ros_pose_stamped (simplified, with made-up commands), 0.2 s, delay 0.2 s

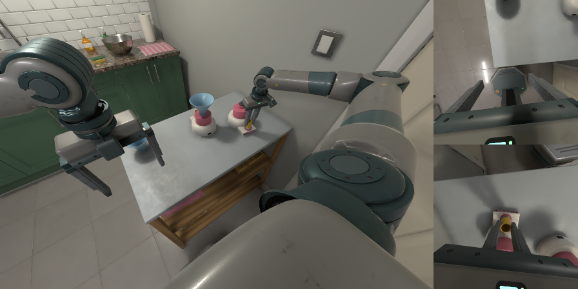R 505 -585 76, 14 -4 -99, 28 96 0, 29. L 404 -8 270, 0 0 -100, 0 -100 0, 128. Base. Camera 116 -51 618, 51 -41 -76, -62 -79 0
right_pose: {position: {x: 0.5052, y: -0.5851, z: 0.0762}, orientation: {x: 0.142, y: 0.987, z: -0.011, w: 0.073}}
right_gripper: {position: 0.0291}
left_pose: {position: {x: 0.4037, y: -0.0083, z: 0.2697}, orientation: {x: -1.000, y: 0.000, z: 0.001, w: 0.001}}
left_gripper: {position: 0.1280}
base: {forward: 0.0000, left: 0.0000, turn_left: 0.000}

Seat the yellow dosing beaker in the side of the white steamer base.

right_pose: {position: {x: 0.5051, y: -0.5841, z: 0.0685}, orientation: {x: 0.143, y: 0.987, z: -0.011, w: 0.073}}
right_gripper: {position: 0.0257}
left_pose: {position: {x: 0.4035, y: -0.0082, z: 0.2697}, orientation: {x: -1.000, y: 0.000, z: 0.001, w: 0.001}}
